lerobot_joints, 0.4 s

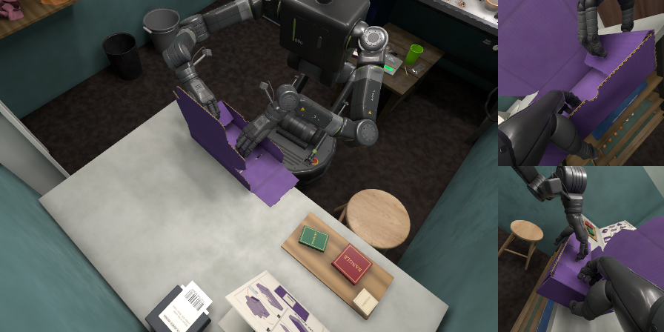R joints 81 35 -53 81 100 -73 -39, 577 -101 926, 6 20 -98, 22 95 21, 45, tips 15 17 124, 21 77 125, 4 77 126, -13 77 121, -28 79 109. L joints 68 27 -51 107 39 -86 38, 557 67 870, 10 -2 -100, -93 34 -10, 91, tips 15 4 125, 21 -99 125, 4 -105 124, -13 -94 122, -27 -95 106. Torso joints 189. Base. Camera 1083 430 1804, -41 -29 -86, -61 80 2
{"right_j1.pos": 80.8, "right_j2.pos": 35.0, "right_j3.pos": -53.4, "right_j4.pos": 80.9, "right_j5.pos": 99.7, "right_j6.pos": -73.1, "right_j7.pos": -38.5, "right_grip.pos": 47, "right_thumb_x.pos": 14.7, "right_thumb_y.pos": 16.9, "right_thumb_z.pos": 124.5, "right_index_x.pos": 21.1, "right_index_y.pos": 76.6, "right_index_z.pos": 125.2, "right_middle_x.pos": 3.7, "right_middle_y.pos": 76.8, "right_middle_z.pos": 125.6, "right_ring_x.pos": -12.5, "right_ring_y.pos": 77.3, "right_ring_z.pos": 121.5, "right_little_x.pos": -27.6, "right_little_y.pos": 79.2, "right_little_z.pos": 109.4, "left_j1.pos": 67.7, "left_j2.pos": 27.1, "left_j3.pos": -51.4, "left_j4.pos": 107.3, "left_j5.pos": 38.7, "left_j6.pos": -86.1, "left_j7.pos": 38.3, "left_grip.pos": 95, "left_thumb_x.pos": 15.2, "left_thumb_y.pos": 4.5, "left_thumb_z.pos": 124.8, "left_index_x.pos": 21.2, "left_index_y.pos": -99.4, "left_index_z.pos": 124.8, "left_middle_x.pos": 3.6, "left_middle_y.pos": -104.5, "left_middle_z.pos": 123.8, "left_ring_x.pos": -12.6, "left_ring_y.pos": -94.3, "left_ring_z.pos": 121.6, "left_little_x.pos": -27.2, "left_little_y.pos": -95.5, "left_little_z.pos": 106.3, "t1.pos": 189.4, "forward.pos": 0.0, "left.pos": 0.0, "turn_left.pos": 0.0}

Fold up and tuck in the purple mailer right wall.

{"right_j1.pos": 79.6, "right_j2.pos": 35.2, "right_j3.pos": -53.4, "right_j4.pos": 81.0, "right_j5.pos": 99.2, "right_j6.pos": -72.5, "right_j7.pos": -39.2, "right_grip.pos": 45, "right_thumb_x.pos": 14.5, "right_thumb_y.pos": 17.0, "right_thumb_z.pos": 124.5, "right_index_x.pos": 21.2, "right_index_y.pos": 76.5, "right_index_z.pos": 125.3, "right_middle_x.pos": 4.2, "right_middle_y.pos": 75.1, "right_middle_z.pos": 125.2, "right_ring_x.pos": -12.5, "right_ring_y.pos": 77.5, "right_ring_z.pos": 121.5, "right_little_x.pos": -27.5, "right_little_y.pos": 78.7, "right_little_z.pos": 109.3, "left_j1.pos": 67.5, "left_j2.pos": 26.7, "left_j3.pos": -51.9, "left_j4.pos": 105.4, "left_j5.pos": 40.3, "left_j6.pos": -86.7, "left_j7.pos": 37.5, "left_grip.pos": 92, "left_thumb_x.pos": 15.0, "left_thumb_y.pos": 3.8, "left_thumb_z.pos": 125.2, "left_index_x.pos": 21.1, "left_index_y.pos": -97.3, "left_index_z.pos": 125.2, "left_middle_x.pos": 3.6, "left_middle_y.pos": -101.5, "left_middle_z.pos": 125.7, "left_ring_x.pos": -12.7, "left_ring_y.pos": -94.6, "left_ring_z.pos": 121.6, "left_little_x.pos": -27.2, "left_little_y.pos": -95.5, "left_little_z.pos": 106.3, "t1.pos": 188.6, "forward.pos": 0.0, "left.pos": -0.1, "turn_left.pos": 0.0}
